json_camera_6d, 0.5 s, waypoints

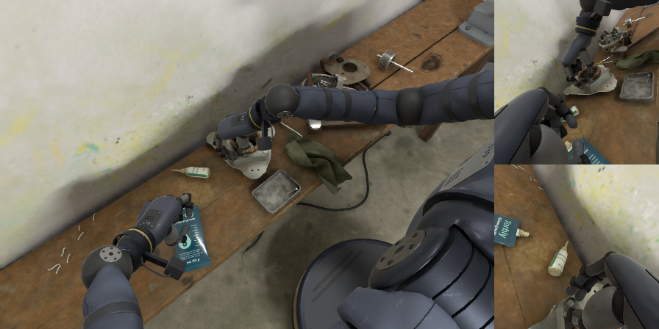R -39 -27 860, -4 58 82, -98 -18 8, 13, tips 15 32 125, 24 59 125, 6 60 126, -10 40 65, -21 39 59. L -123 121 708, 30 30 90, -16 95 -27, 7, tips 18 -31 106, 18 -63 108, 7 -44 74, -10 -40 66, -21 -40 59. Base. Camera 783, -3 -53 -85
{"right": {"position": [-0.039, -0.027, 0.860], "rotation": [-0.188, 0.797, -0.574, -0.981, -0.175, 0.078], "gripper": 0.013, "thumb": [0.015, 0.032, 0.125], "index": [0.024, 0.059, 0.125], "middle": [0.006, 0.060, 0.126], "ring": [-0.010, 0.040, 0.065], "little": [-0.021, 0.039, 0.059]}, "left": {"position": [-0.123, 0.121, 0.708], "rotation": [0.940, 0.059, -0.337, -0.155, 0.951, -0.267], "gripper": 0.007, "thumb": [0.018, -0.031, 0.106], "index": [0.018, -0.063, 0.108], "middle": [0.007, -0.044, 0.074], "ring": [-0.010, -0.040, 0.066], "little": [-0.021, -0.040, 0.059]}, "base": [0.000, 0.000, 0.000]}

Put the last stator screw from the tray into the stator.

{"right": {"position": [-0.033, -0.035, 0.839], "rotation": [-0.162, 0.801, -0.576, -0.986, -0.155, 0.061], "gripper": 0.004, "thumb": [0.015, 0.038, 0.123], "index": [0.023, 0.058, 0.125], "middle": [0.006, 0.058, 0.124], "ring": [-0.010, 0.040, 0.065], "little": [-0.021, 0.039, 0.059]}, "left": {"position": [-0.123, 0.121, 0.708], "rotation": [0.940, 0.059, -0.337, -0.155, 0.951, -0.266], "gripper": 0.007, "thumb": [0.018, -0.032, 0.107], "index": [0.018, -0.063, 0.108], "middle": [0.007, -0.044, 0.073], "ring": [-0.010, -0.040, 0.065], "little": [-0.021, -0.040, 0.059]}, "base": [0.000, 0.000, 0.000]}
